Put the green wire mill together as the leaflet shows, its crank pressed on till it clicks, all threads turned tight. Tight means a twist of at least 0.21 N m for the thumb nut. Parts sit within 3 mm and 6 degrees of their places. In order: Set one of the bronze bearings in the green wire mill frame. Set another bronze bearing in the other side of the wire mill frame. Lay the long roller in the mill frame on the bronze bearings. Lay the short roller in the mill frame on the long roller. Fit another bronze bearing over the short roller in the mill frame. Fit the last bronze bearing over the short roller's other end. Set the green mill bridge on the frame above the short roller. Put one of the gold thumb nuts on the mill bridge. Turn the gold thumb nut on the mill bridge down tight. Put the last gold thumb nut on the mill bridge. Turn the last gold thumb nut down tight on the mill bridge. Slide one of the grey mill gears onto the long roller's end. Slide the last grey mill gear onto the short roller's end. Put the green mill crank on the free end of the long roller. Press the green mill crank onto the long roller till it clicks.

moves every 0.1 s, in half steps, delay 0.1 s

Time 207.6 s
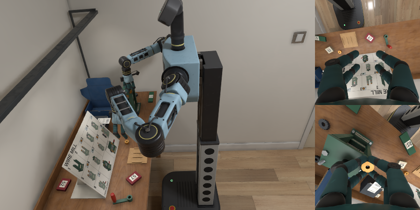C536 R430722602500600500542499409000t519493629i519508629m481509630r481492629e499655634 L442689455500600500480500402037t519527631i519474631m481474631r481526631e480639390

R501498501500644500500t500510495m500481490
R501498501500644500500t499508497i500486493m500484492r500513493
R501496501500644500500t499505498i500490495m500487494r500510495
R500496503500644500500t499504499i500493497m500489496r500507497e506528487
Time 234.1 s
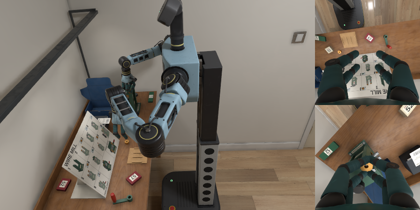C536 R430722601500600500430500429000t520500625i519506630m481505630r481495630e500661631 L442688455500600500481500402037t519527631i519474631m481474631r481526631e481639390

hold
R506500500t498499500i500490495m500491496r500508496
Rt498510493i500474484m500474484r500524484
R507502501500506500500t498520485i500462469m500462469r500537469
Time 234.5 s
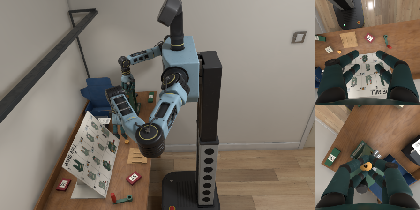C536 R429722601500600500422500438000t520498629i519507632m481507632r481495631e500661631 L442688455500600500481500402037t519527631i519474631m481474631r481526631e481639390

R507502501500536500500t498521485i500460465m500459465r500539465
R507500501500564500500
R506500500500560500500
Rr500537467
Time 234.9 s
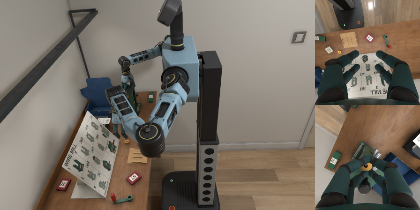C536 R429722602500600500413500451000t521501626i519505631m481506631r481497630e501662631 L441688455501600500481500402037t519527631i519474631m481474631r481526631e481639390

Ri500463467
R513500498i500464468
hold
hold
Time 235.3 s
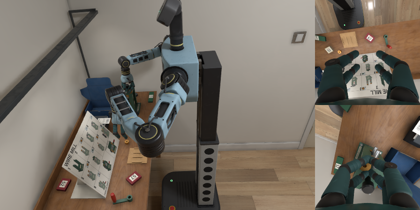C536 R429722602500600500407499464000t521502626i519503630m481507631r481498630e501663630 L441688455501600500481500402037t519527631i519474631m481474631r481526631e481639390

R513500498501496499500t498515490i500467472m500462470r500534472
R513500498501488499500t499503498i500483488m500478486r500517488
R513496498500488500500t499488504i500505499m500501498r500495499
R514494499500492500500t499482505i500513501m500510500r500486501
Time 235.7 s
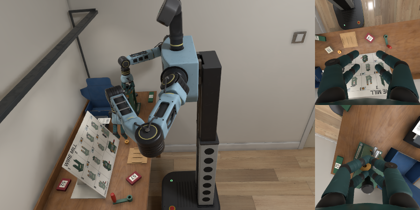C536 R428722602500600500408500462000t521502626i519503630m481507631r481497630e501663630 L441688455501600500481500402037t519527631i519474631m481474631r481526631e481639390

R514488499i500510500r500484501
R513484501t499482505i500506500r500482503
Rt498486504r500481504
Rt498495501r500490502
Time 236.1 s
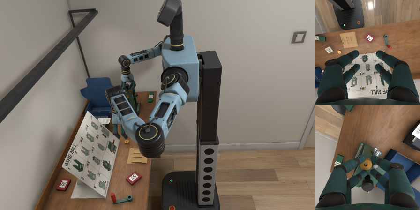C536 R430720601500600500409500459013t520486630i519515631m481515631r481488629e501662631 L442688455500600500481500402037t519527631i519474631m481474631r481526631e481639390

Rt498500501r500500501
Rt499502500r500504500
hold
Rr500503500
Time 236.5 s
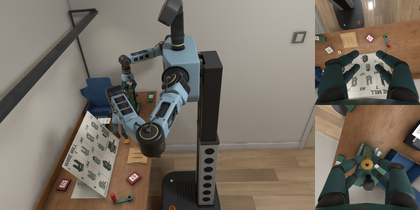C536 R430720601500600500409500459017t518483632i519516631m481517631r481481631e501662631 L442688455501600500481500402037t519527631i519474631m481474631r481526631e481640390

R506486500
R503468500
R501450487500492500500t500489500i500512501m500511500r500489500
R499444465500478500500
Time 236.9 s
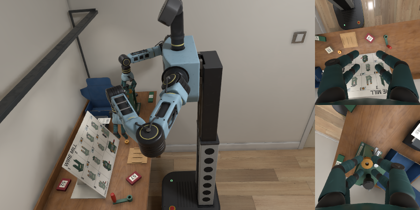C536 R430718601500600500409500459017t518483631i519516631m481517631r481483631e501661631 L442688455500600500481500402037t519527631i519474631m481474631r481526631e481639390

R498452431500460500500i500510500m500510500
R494470396500440500500
R491486372500426500500
R491496360500418500500i500501500
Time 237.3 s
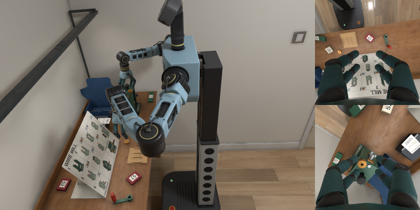C536 R429710592500600500419500442038t518472632i519527631m481527631r481473631e496663629 L442688455500600500481500402037t519527631i519474631m481474631r481526631e481640390

R492498356500416500500
R492498356500416500500e416526435
R493498357499416501500e410508436
R493498357497416500500e408496434
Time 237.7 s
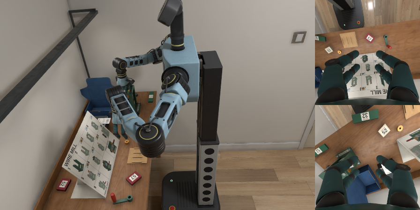C536 R427710568500600501455501411039t518472632i519528631m481528631r481472631e483670619 L442688455500600500481500402037t519527631i519474631m481474631r481526631e481639390

R494512363497414500500
R494532374497412500500
R495562391497412500500
R498590409497414500500
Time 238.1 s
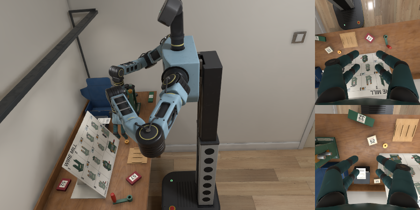C536 R426711545500600501503501400040t518472632i519528631m481528631r481472631e469671607 L442688455500600500481500402037t519527631i519474631m481474631r481526631e481640390

R497612425499416501500
R498622434499416501500
R498626436499416501500e495528437
R499628438497416500500
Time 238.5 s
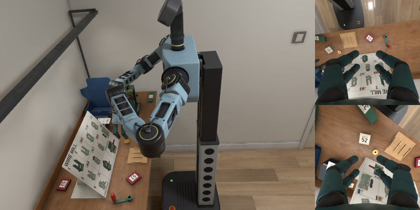C536 R425728531500600501551500414040t518472632i519528631m481528631r481472631e464674596 L442688455500600500481500402037t519527631i519474631m481474631r481526631e481639390

R499624438497418500500
R498618442497424503500
R500600452497436503500
R501578466497450503500
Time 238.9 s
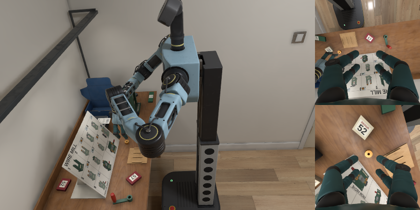C536 R424751519501600501588500452040t518472632i519528631m481528631r481472631e463678580 L442688455500600500481500402037t519527631i519474631m481474631r481526631e481639390

R502550480499468501500
R502526491
hold
hold
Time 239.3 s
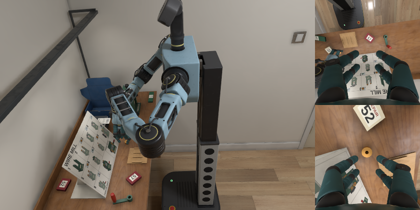C536 R424759515500600501595500469040t518472632i519528631m481528631r481472631e463679576 L442688455500600500481500402037t519527631i519474631m481474631r481526631e481639390

hold
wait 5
R502500504
hold
hold
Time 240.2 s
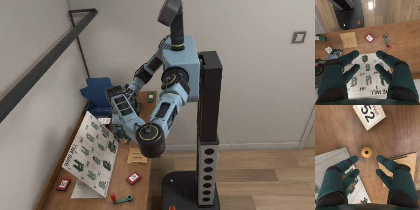C536 R424759515500600500595500469040t518472632i519528631m481528631r481472631e463679575 L442688455500600500481500402037t519527631i519474631m481474631r481526631e481639390

hold
R502512504
R500524508
R500534508
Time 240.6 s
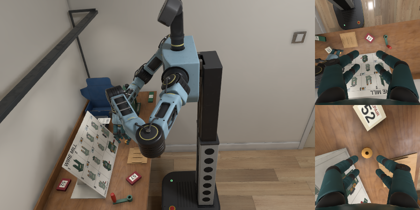C536 R423761515500600500595500469040t518472632i519528631m481528631r481472631e463679575 L442688455500600500481500402037t519527631i519474631m481474631r481526631e481639390

R500534508
R502532504
R503528503
R503518503
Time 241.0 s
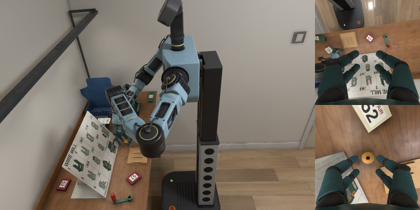C536 R423767516500600500595500469040t518472632i519528631m481528631r481472631e464680573 L442688455500600500481500402037t519527631i519474631m481474631r481526631e481639390

hold
hold
Rt500506500i500495500m500494500r500506500
hold
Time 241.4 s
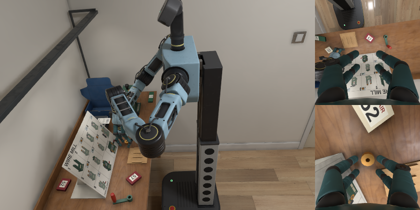C536 R423768516500600500595500469039t518472632i519528631m481528631r481472631e464681572 L442688455500600500481500402037t519527631i519474631m481474631r481526631e481639390

Rt500506500i500495500
R501500501499500499500t500506500i500495500m500494500r500506500
Ri500495500m500495500r500505500
Rt500504499i500495499m500494499r500506499
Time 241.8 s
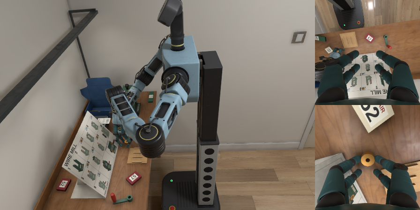C536 R423768516500600500595500469027t518479632i519522631m481521631r481479631e464681572 L442688455500600500481500402037t519527631i519474631m481474631r481526631e481639390

Rt500508497i500487496m500489496r500511496
Rt500512495i500481493m500484493r500516493
Rt500511496i500483494m500488495r500512495
Rt500512497i500481494m500491497r500509497
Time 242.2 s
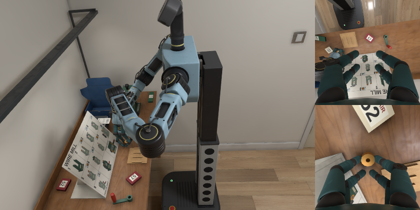C536 R423768516501600500595499469024t518481631i519521631m481509627r481491627e464681572 L442688455500600500481500402037t519527631i519474631m481474631r481526631e481639390

Rt500510497i500483494m500497500r500503500
Rt500509497i500484495m500499500r500501500
Rt500508498i500487496m500502501r500498501
Rt500506498i500490497m500504501r500496501
Rt500505499i500492498m500506502r500494502
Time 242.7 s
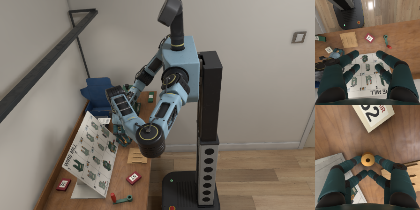C536 R423768516501600500595499469024t518481631i519521631m481508627r481492627e464681572 L442688455500600500481500402037t519527631i519474631m481474631r481526631e481639390

R503486503t500503499i500494498m500507502r500493502
R503466503i500495499m500506502r500494502
R502442507i500494498m500503501r500497501
R499422516500502500500t500507498i500490497m500497499r500502499
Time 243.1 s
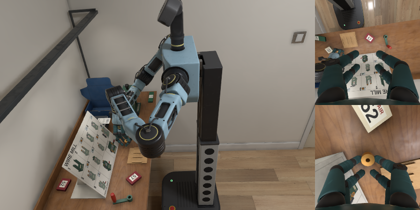C536 R423765516500600500595499469025t518480631i519522631m481514630r481486630e464680573 L442688455500600500481500402037t519527631i519474631m481474631r481526631e481639390

R499402531500504500500t500510497i500485495m500492497r500508497
R497382546500508500500t500511496i500482494m500490496r500510496
R496368558500510500500i500483494
R495360563500512500500t500509497i500485495m500498499r500502499
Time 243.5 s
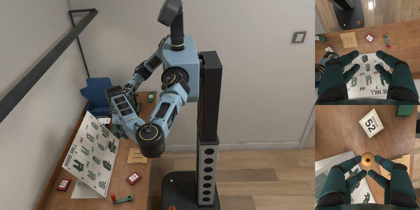C536 R423749521500600499594500466024t518481631i519521631m481507627r481492627e462677583 L442688455500600500481500402037t519527631i519474631m481474631r481526631e481639390

R495360565501512499500t500507498i500488496m500502501r500498501
R495358565501512499500t500506499i500489497m500504502r500496502
R495358565501512499500t500505499i500490497m500504502r500496502
R497358564501510499500i500491498m500504502r500496502
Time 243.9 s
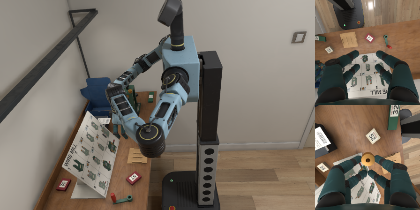C536 R422725532499600499592500460024t518481631i519521631m481509628r481491628e461670597 L442688455500600500481500402037t519527631i519474631m481474631r481526631e481639390

R495358565501510499500t500505498i500492498m500504501r500496501
R497358567500512497500t500504499i500494498m500504501r500496501e490432550
R496368577500512497500t500503499i500494499m500504501r500496501e496422558
R494386594501512499500t500504499i500492498m500501500r500499500e510414570
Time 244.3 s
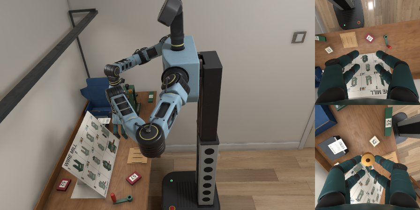C536 R421699544499600499588500453025t518481631i519522631m481514629r481486629e461658609 L442688455500600500481500402037t519527631i519474631m481474631r481526631e481639390

R491416618501512499500t500507498i500487497m500496499r500504499e531422579
R488450637501512499500t500509497i500485495m500493497r500507497e554438583
R488478648500512497500m500493498r500507498
R487492655501512499500i500487496m500497499r500503499
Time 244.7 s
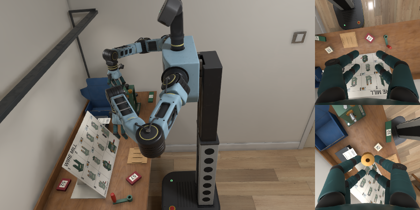C536 R419688565500600499585500447024t518481631i519521631m481509628r481491628e468647622 L442688455500600500481500402037t519527631i519474631m481474631r481526631e481639390

R489504654500512500500t500507498i500489497m500501501r500499501
R489514651500512500500t500505499i500491498m500504502r500496502
R490530644501512501500t500504499i500493498m500506502r500494502
R489548635503512500500t500503499i500494498m500506502r500494502
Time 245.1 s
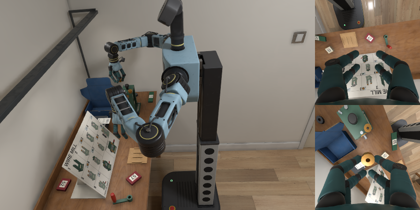C536 R417690587500600498582499442025t518481631i519521632m481510629r481490629e478644630 L442688455500600500481500402037t519527631i519474631m481474631r481526631e481639390

R490564625503512500500i500495498m500505501
R491574618503512500500r500496501
R492578614501510501500t500505499i500492498m500499500r500501500
R493576607501510501500t500508498i500487496m500494498r500506498
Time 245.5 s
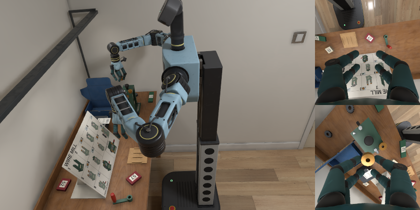C536 R415700609501600499577499437025t518480631i519522631m481515630r481485630e486642634 L442688455500600500481500402037t519527631i519474631m481474631r481526631e481639390

R496568588501508501500t500511497i500482494m500489496r500511496
R499558558t500510497i500483495m500491497
R500550530t500508498i500487496m500498499r500502499
R499544510501502501500t500506498i500490497m500504501r500496501
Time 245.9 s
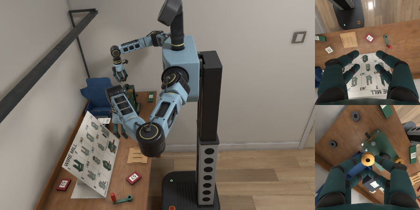C536 R414712623500600499575499434024t518481631i519521631m481507627r481493627e489644634 L442688455500600500481500402037t519527631i519474631m481474631r481526631e481639390

R501534501t500505499i500492498m500506502r500494502
Rt500504499i500493498m500506502r500494502
Rt500503499i500494498m500505502r500495502
Ri500495498m500504501r500496501
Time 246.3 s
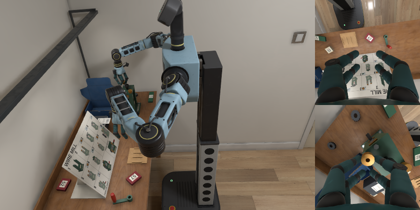C536 R414717624500600499574499433025t518480632i519521631m481512629r481488629e488646634 L442688455500600500481500402037t519527631i519474631m481474631r481526631e481639390

R501498499t500503499i500495499m500503501r500497501
Rt500505499i500493498m500499500r500501500
Rt500508497i500488496m500495498r500505498
Rt500509497i500485495m500492497r500508497
Ri500486496m500494498r500506498
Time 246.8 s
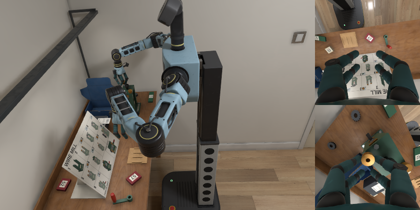C536 R413717624500600499574500433024t518481631i519522631m481511629r481489629e488646634 L442688455500600500481500402037t519527631i519474631m481474631r481526631e481639390

Rt500507498i500487496m500498499r500502499
R503498497t500506499i500489497m500501501r500499501
Rt500505498i500490497m500503501r500497501
R503496497t500504499i500492498m500504502r500496502
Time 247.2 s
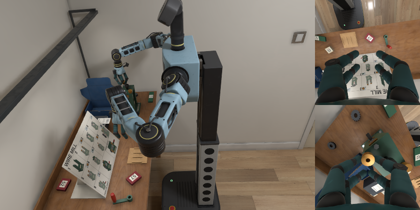C536 R413717624500600499574500433024t518481631i519521631m481509628r481491628e488646634 L442688455500600500481500402037t519527631i519474631m481474631r481526631e481639390

R503496497t500504499i500493499m500505502r500495502
hold
Ri500493498
Rt500504499
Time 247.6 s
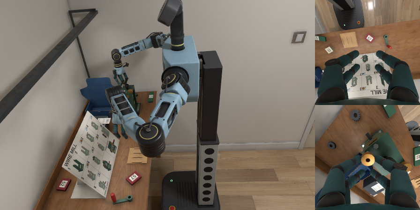C536 R413717623500600499574500433025t518480631i519522632m481514630r481486630e488646634 L442688455500600500481500402037t519527631i519474631m481474631r481526631e481639390

R503500500t500503499i500495498m500502500r500498500
R504504501496500502500m500502500r500498500
R507510504490500502500
R507510504t500506498i500491497m500497499r500503499
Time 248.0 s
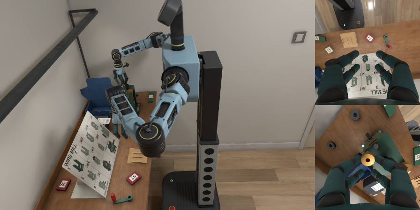C536 R414718623500600498574499433025t518480631i519522631m481516630r481484630e488646634 L442688455500600500481500402037t519527631i519474631m481474631r481526631e481639390

R504508501t500509497i500486496m500492497r500508497
Rt500511496i500482494m500488495r500512495
R503502497i500482494m500490496r500510496
R504502498t500510497i500483494m500495498r500505498
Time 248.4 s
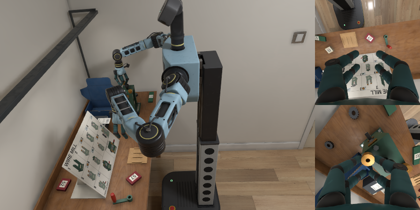C536 R414719624499600495574497433024t518481631i519521631m481508627r481492627e489646634 L442688455500600500481500402037t519527631i519474631m481474631r481526631e481639390

Rt500509497i500485495m500500501r500500501
R504500501t500508498i500487496m500502501r500498501
R503500500t500507498i500489496m500503501r500497501
Rt500506498i500490497m500504501r500496501
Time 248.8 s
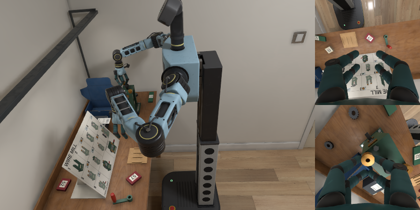C536 R414720624499600495574497433024t518481631i519521631m481508628r481492628e489646634 L442688455500600500481500402037t519527631i519474631m481474631r481526631e481639390

R500500497t500505499i500492498m500505502r500495502
R500502497m500503501
R501506499t500507498i500489497m500499500r500501500
R503506497
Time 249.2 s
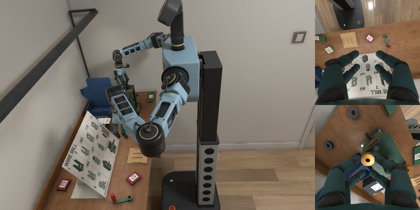C536 R414720624499600495574497433025t518480631i519521631m481512629r481488629e489646634 L442688455500600500481500402037t519527631i519474631m481474631r481526631e481639390

R503506497m500499499r500502499
Rt500506498i500490497m500501500r500499500
R503502497t500505499i500491498
hold
Rt500508498i500488497m500498500r500502500
Ri500488496m500497499r500503499
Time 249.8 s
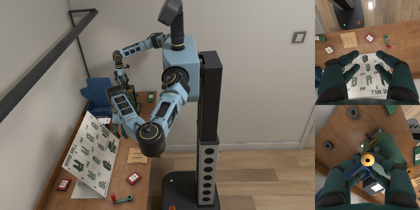C536 R414721624499600495574497433024t518480631i519521631m481511629r481489629e488647634 L442688455500600500481500402037t519527631i519474631m481474631r481526631e481639390

hold
R500502500503522500500t500507498i500490497m500501500r500499500
R496504507508564497500t500506499i500492498m500503501r500497501
R495506512510602495500
R494504516507624495500t500505499i500493498m500503501r500497501
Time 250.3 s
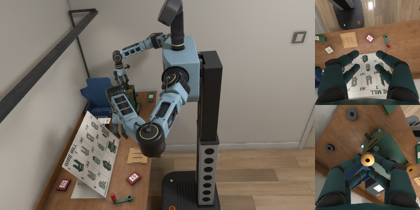C536 R414721624499600497566498425024t518480631i519521631m481510628r481490628e488647633 L442688455500600500481500402037t519527631i519474631m481474631r481526631e481639390

R497504519503632497500
R501504520500634500500i500494498m500502501r500498501
R505504521500634500500
R510504519500634500500t500506498i500492498m500499500r500501500
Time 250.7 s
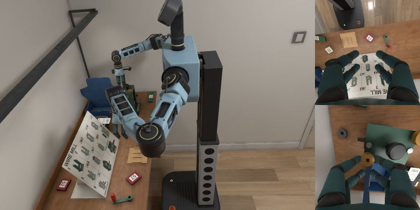C536 R413721627501600500499500400024t518480632i519521631m481513629r481487629e487649633 L442688455500600500481500402037t519527631i519474631m481474631r481526631e481639390

R512502519500634500500
R515502516500634500500t500506498i500490497r500502499e513492506
R518502513500634500500t500506498m500498499r500502499
R520502510500634500500t500507498i500489497m500498499r500502499
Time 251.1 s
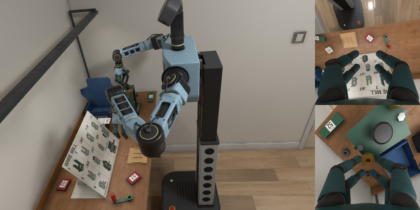C536 R414721630501600500430500428024t518481631i519521631m481512629r481488629e488648633 L442688455500600500481500402037t519527631i519474631m481474631r481526631e481639390

R523502507500634500500t500508498i500488497m500497499r500503499
R524502503500634500500t501509497i500486496m500495498r500505498
R524502500501634499500
R524502494501634499500m500498499r500502499
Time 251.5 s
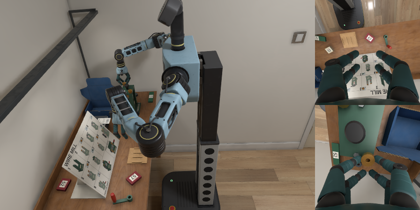C536 R417721631500600499400500497024t518481631i519521631m481510628r481490628e491647635 L442688455500600500481500402037t519527631i519474631m481474631r481526631e481639390

R522502490501634499500t500508498i500487496
R519502488500634500500t500507499i500488497m500502501r500498501
R516502485500634500500
R513502482500634500500t500507498i500489497m500502501r500498501
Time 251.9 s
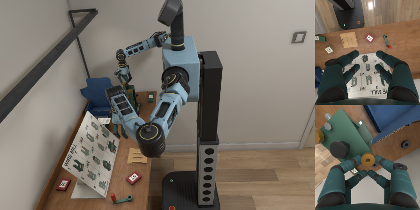C536 R420722630500600500426500568024t519481631i519521631m481508627r481492627e494646636 L442688455500600500481500402037t519527631i519474631m481474631r481526631e481639390

R511496485500610500500t500503499i500494499m500501500r500499500
R508482491501570499500t500500499i500500499m500499500r500501500
R504474501501508499500t500498500i500502500m500501500r500499500
R502472510500446500500t500496500i500504500m500503500r500497500e497484503
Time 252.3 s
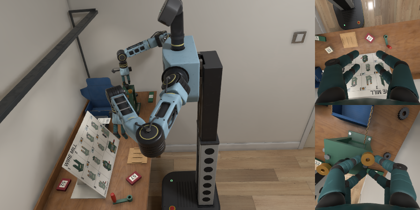C536 R422721628500600500482500598026t519480631i519522631m481509628r481491628e495645636 L442688455500600500481500402037t519527631i519474631m481474631r481526631e481640390

R495480512500398500500t500496500i500505500m500505500r500495500
R488490511500376500500t500498500i500502500m500508501r500492501
R482496502500368500500t500506500i500495500m500504503r500496503
R480500495500366500500t500506500i500490500
